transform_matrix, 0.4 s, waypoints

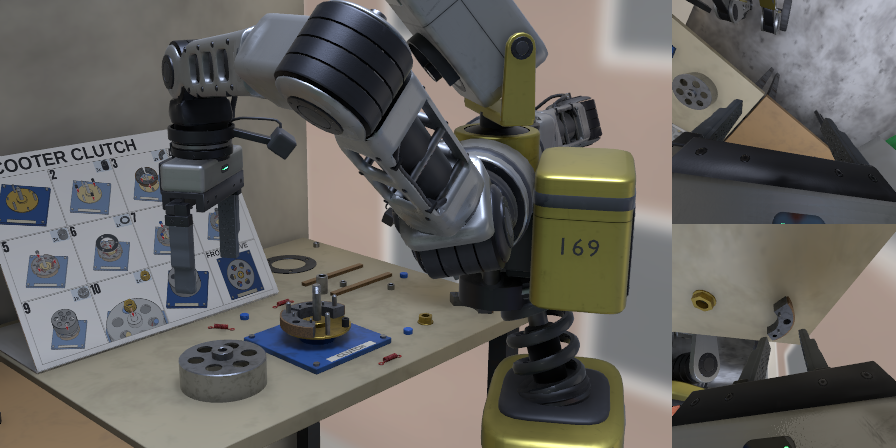R 143 -460 71, -45 0 -89, 1 -100 0, 41. L 318 248 297, 0 0 -100, 0 100 0, 110. Base. Camera -76 1138 618, 26 -92 -28, -96 -27 -1
right matrix: 0.893 0.013 -0.450 0.143 0.012 -1.000 -0.003 -0.460 -0.450 -0.003 -0.893 0.071; gripper: 0.041
left matrix: -1.000 0.000 0.000 0.318 0.000 1.000 -0.001 0.248 0.000 -0.001 -1.000 0.297; gripper: 0.110
base: 0.000 0.000 0.000

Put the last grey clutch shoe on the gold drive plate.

right matrix: 0.883 0.003 -0.469 0.135 0.000 -1.000 -0.006 -0.467 -0.469 0.005 -0.883 0.053
left matrix: -1.000 0.000 0.000 0.319 0.000 1.000 -0.001 0.248 0.000 -0.001 -1.000 0.297
